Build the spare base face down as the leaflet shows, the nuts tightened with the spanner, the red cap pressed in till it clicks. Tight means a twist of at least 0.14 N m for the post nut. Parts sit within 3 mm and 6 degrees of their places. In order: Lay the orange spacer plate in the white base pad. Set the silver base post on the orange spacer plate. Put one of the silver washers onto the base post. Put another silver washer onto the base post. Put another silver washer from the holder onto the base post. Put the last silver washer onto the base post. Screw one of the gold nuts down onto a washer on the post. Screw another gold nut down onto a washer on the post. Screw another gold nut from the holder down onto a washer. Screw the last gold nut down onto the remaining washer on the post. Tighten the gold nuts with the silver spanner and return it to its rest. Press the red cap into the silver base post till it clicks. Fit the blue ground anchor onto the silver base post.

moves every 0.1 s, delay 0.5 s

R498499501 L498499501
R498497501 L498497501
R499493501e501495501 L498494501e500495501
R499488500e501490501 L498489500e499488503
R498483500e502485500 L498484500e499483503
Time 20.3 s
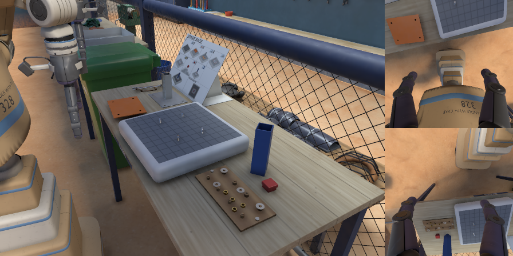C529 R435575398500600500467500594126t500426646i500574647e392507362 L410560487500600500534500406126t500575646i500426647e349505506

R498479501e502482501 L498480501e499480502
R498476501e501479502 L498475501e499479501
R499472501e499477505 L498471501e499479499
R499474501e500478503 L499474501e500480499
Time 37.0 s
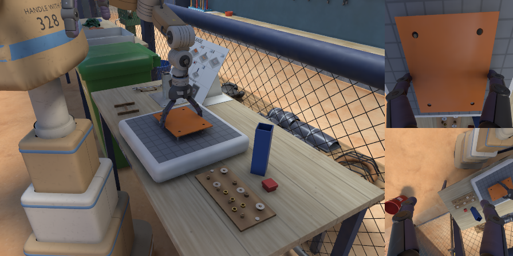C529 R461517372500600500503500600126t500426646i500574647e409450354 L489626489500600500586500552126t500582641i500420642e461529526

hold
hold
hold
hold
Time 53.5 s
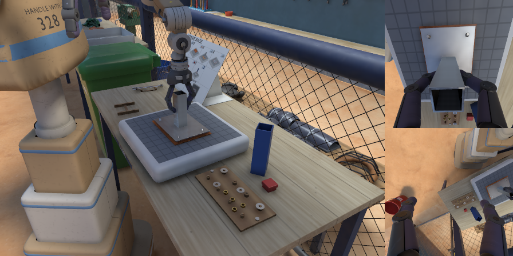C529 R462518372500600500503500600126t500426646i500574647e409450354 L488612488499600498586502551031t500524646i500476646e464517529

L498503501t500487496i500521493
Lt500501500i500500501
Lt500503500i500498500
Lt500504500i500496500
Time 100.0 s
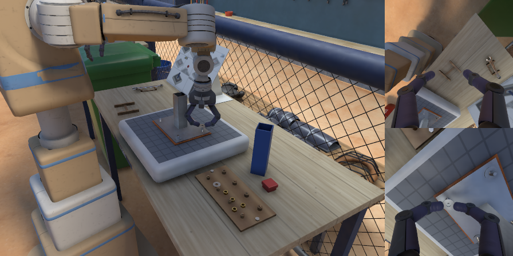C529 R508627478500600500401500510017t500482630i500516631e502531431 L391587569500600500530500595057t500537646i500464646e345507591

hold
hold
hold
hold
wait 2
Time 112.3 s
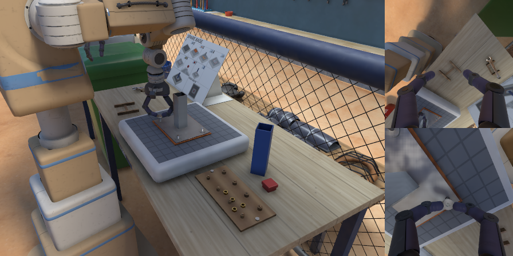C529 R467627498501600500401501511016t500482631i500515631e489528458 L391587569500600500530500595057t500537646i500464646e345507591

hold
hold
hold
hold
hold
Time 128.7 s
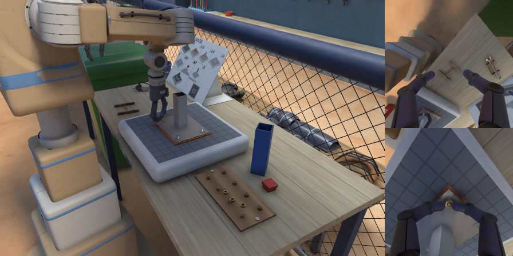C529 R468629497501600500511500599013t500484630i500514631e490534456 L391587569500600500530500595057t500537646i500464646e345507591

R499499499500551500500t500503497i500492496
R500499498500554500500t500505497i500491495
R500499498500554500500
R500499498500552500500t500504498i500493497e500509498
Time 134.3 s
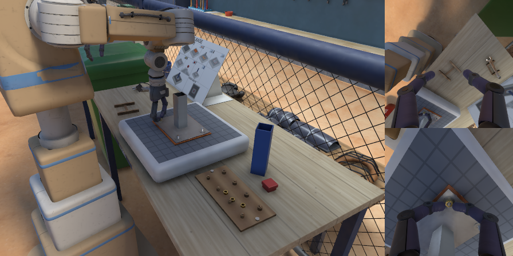C529 R468630497501600500521500598013t500485630i500515631e490536456 L391587569500600500530500595057t500537646i500464646e345507591

R499499498500552500500t500503497i500493496
R500499498500555500500t500505497i500492496
R500499498500554500500e501509496
R500499498501551500500i500491495
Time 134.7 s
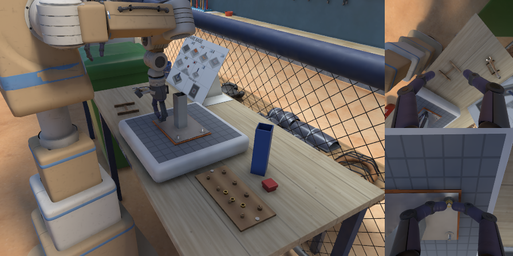C529 R468629497501600500446500584007t500489631i500512631e489531457 L391587569500600500530500595057t500537646i500464646e345507591

R500499498501531500500
R500499498500511500500
hold
hold
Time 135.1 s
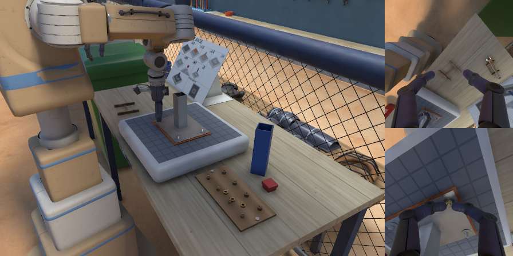C529 R468629497501600500506500600008t500488630i500512631e489535456 L391587569500600500530500595057t500537646i500464646e345507591

R500499499t500503498i500493497
R500499499500495500500t500501499i500498499
R500499499500476500500t500499500i500501500
R500499499500456500500t500497500i500504500
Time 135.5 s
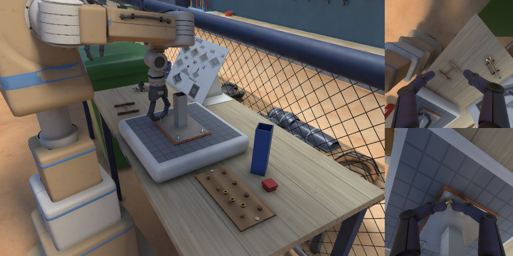C529 R468629497500600500553500585007t500488630i500512631e490538455 L391587569500600500530500595057t500537646i500464646e345507591

R500499499500447500500e499488504
R499498499501445500500t500505500i500495500
R499498498500445501500t500505500i500495500
R500499498500454500500t500502500i500495500
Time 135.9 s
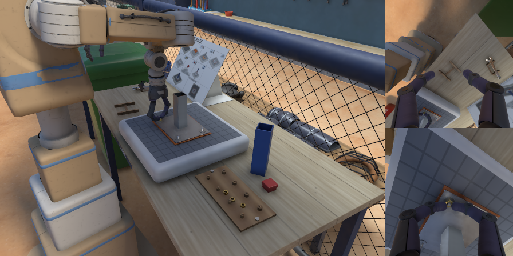C529 R468629497501600500550500586007t500488630i500512631e490538455 L391587569500600500530500595057t500537646i500464646e345507591

R500499499500491500500i500497498e498497503
R499499499500532500500t500503497i500495496
R500499499500551500500i500494496
R500499498500555500500t500505497i500493496
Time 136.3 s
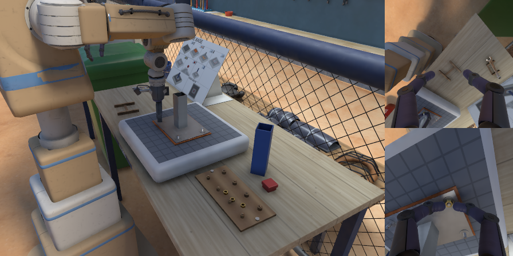C529 R468630498501600500480500598011t500487630i500514631e489533456 L391587569500600500530500595057t500537646i500464646e345508591

R500499498500555500500t500506497e501510496
R500499498501551500500t500504498i500494497
R500499498500532500500t500501499i500498499
R500499498500507500500t500499500i500501500
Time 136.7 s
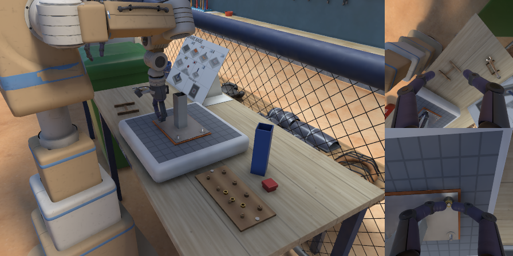C529 R468629498501600500466500594008t500488631i500512631e489532457 L391587569500600500530500595057t500537646i500464646e345507591

R500499499500478500500t500496500i500503500
R500499499501456500500
R499498499500447500500e498488505
R499498499500446500500t500506500i500495500
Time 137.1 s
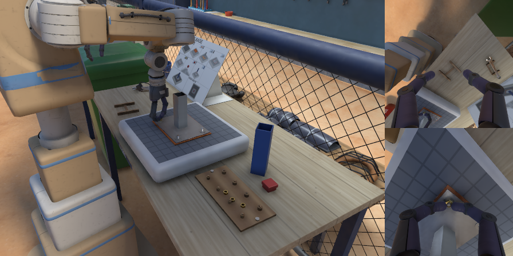C529 R468629498500600500544500590007t500488630i500512631e490537455 L391587569500600500530500595057t500537646i500464646e345507591

R499499499500445500500
R500499498500454500500e498488504
R500499499500492500500t500500499i500498499
R500499499500532500500t500502497i500495496
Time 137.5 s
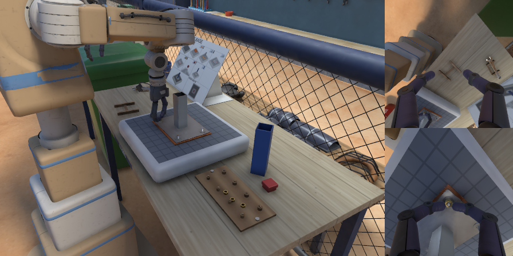C529 R468630497500600500521500598012t500485630i500514631e490536455 L391587569500600500530500595057t500537646i500464646e345507591

R500499499501551500500t500503496i500493495
R500499498501555500500t500505497
R500499498500555500500i500492496e501511496
R500499498500550500500t500504498i500493497
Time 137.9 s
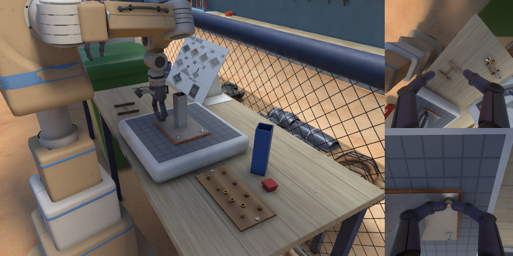C529 R468629497501600500447500585007t500488631i500512632e489531457 L391587569500600500530500595057t500537646i500464646e345507591

R500499498500531500500t500501499i500498499
R500499498500507500500t500499500i500501500
R500499498500478500500t500496500i500503500
R499499499500457500500i500503500e499489504
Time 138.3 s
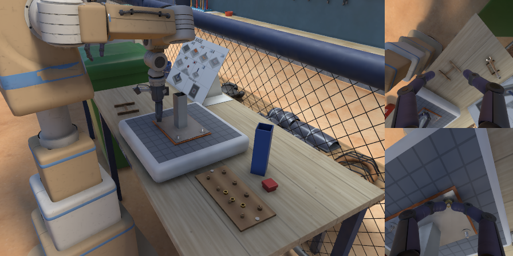C529 R468630498501600500507500600007t500488630i500512631e490536455 L391587569500600500530500595057t500537646i500464646e345507591

R499498499500448500500i500503500
R499498499500445500500t500506500i500494500
R500499499500445501500i500494500e498488504
R500499499500453501500
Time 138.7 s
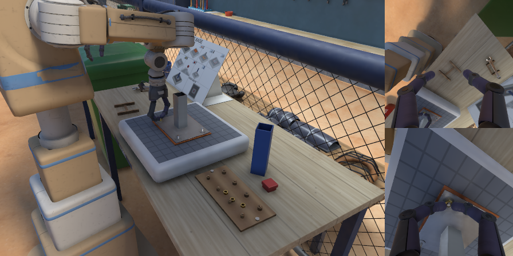C529 R468630497501600500550500587007t500488630i500512631e490538455 L391587569500600500530500595057t500537646i500464646e345507591

R500499498501492500500t500500499i500497498
R499499498501532500500t500502497i500494496
R499499498500551500500t500504496i500492494
R500499498500556500500t500505496i500491494e500510499
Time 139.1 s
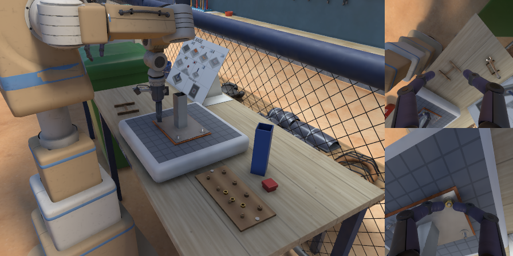C529 R468629497501600500481500598012t500485630i500514631e489534456 L391587569500600500530500595057t500537646i500464646e345507591

R500499498500555500500t500505497
R500499498500550500500t500504498i500493496
R500499498500531500500t500501500i500498499
R500499498500506500500t500499500i500501500
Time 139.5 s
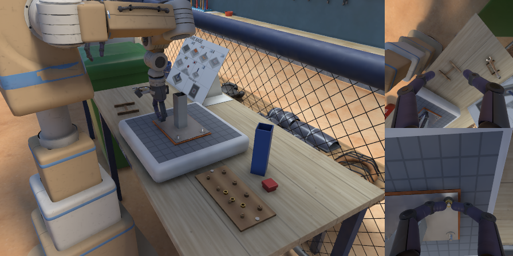C529 R468629498500600501465499594008t500487631i500512632e490533456 L391587569500600500530500595057t500537646i500464646e345507591

R500499499500478500500t500496500i500503500
R499499499500456500500i500504500
R499498499500447500500e499488503
R499498499501446500500t500506500i500494499
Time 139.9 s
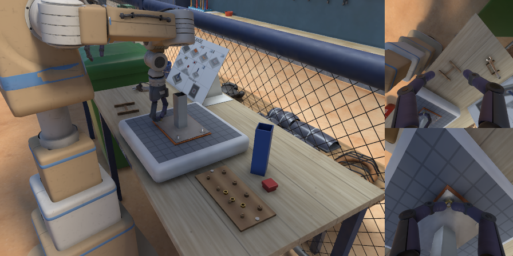C529 R468630498500600500549500587007t500488630i500512631e490538455 L391587569500600500530500595057t500537646i500464646e345507591

R500499499500445500500t500506500i500494499e498486504
R500499499500453500500t500506500
R500498499500491500500t500500499i500498499
R499499498500532501500t500502498i500495497
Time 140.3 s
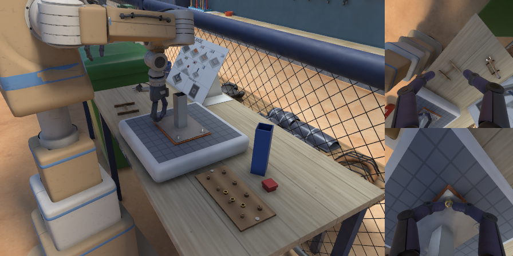C529 R468630497501600500521500598012t500485630i500514631e490537456 L391587569500600500530500595057t500537646i500464646e345507591

R499499498500551501500t500504496i500492495
R500499498500555500500t500505496e501510497
R500499498500555499500t500506497i500491495
R500499498500551500500t500504498i500493497
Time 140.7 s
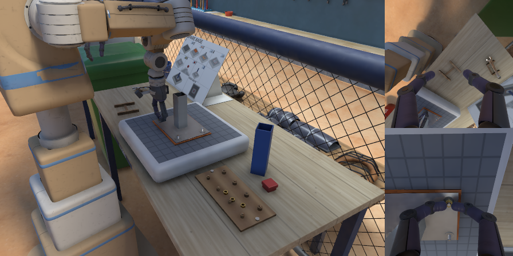C529 R468630498501600500447500585007t500488631i500512631e489531457 L391587569500600500530500595057t500537646i500464646e345507591

R499499499500532500500t500501500i500498499
R499499499500506500500t500498500i500501500
R499499499501478500500t500496500i500503500
R500499498501456500500i500504500e500489503
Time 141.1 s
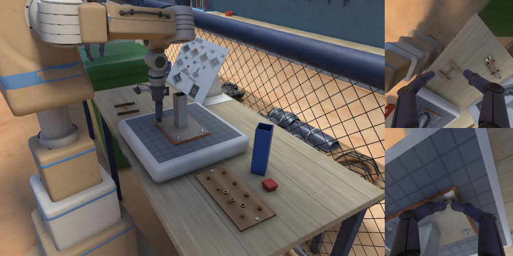C529 R468630497500600500516500599007t500488630i500512631e490536455 L391587569500600500530500595057t500537646i500464646e345507591

R500498498500447500500
R500498499500446500500t500506500i500494500
R500499499500446500500i500494500
R500499499500453500500
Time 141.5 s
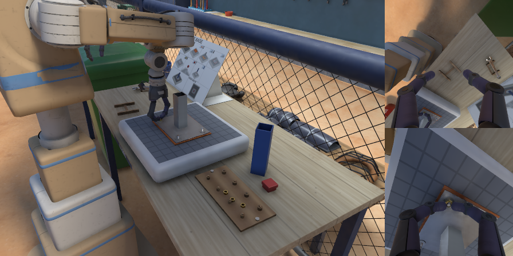C529 R468630498500600500547500589008t500487630i500512631e490538455 L391587569500600500530500595057t500537646i500464646e345507591

R500499498500493500500t500500498i500498498e499497502
R500499498500533500500t500502497i500495496
R500499499500551500500t500503497i500493496
R500499498500554500500t500504498i500493496
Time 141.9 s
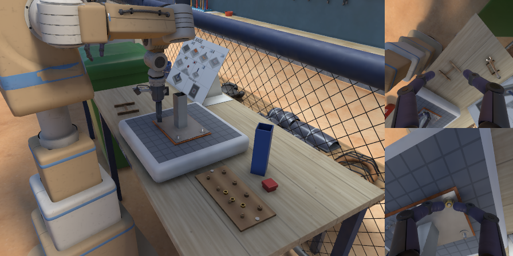C529 R468630497500600500480500598012t500485630i500514631e489534456 L391587569500600500530500595057t500537646i500464646e345507591

R500499498501555500500i500492496e501509497
R500499498500551500500t500505497i500491495
R500499498500532500500
hold
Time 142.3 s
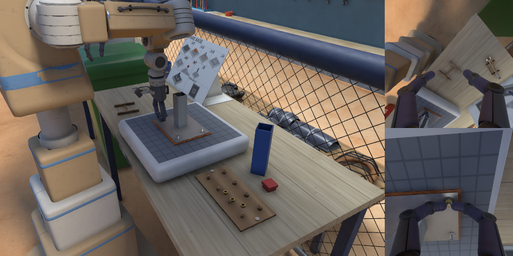C529 R468630498500600500466500594008t500488630i500512631e489533457 L391587569500600500530500595057t500537646i500464646e345507591

hold
hold
Rt500503499i500495498
R500499499500495500500t500499500i500499500
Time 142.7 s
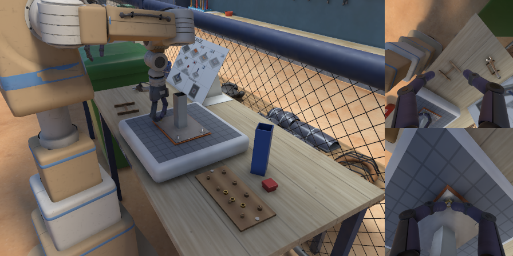C529 R468630498500600500543500590007t500488630i500512631e490537455 L391587569500600500530500595057t500537646i500464646e345507591

R500499499500476500500t500498500i500502500
R499499499500457500500t500496500i500504500
R499499499500447500500t500497500
R499498499501446500500t500506500i500494499e499487504
R499498498501445500500t500506500i500494500
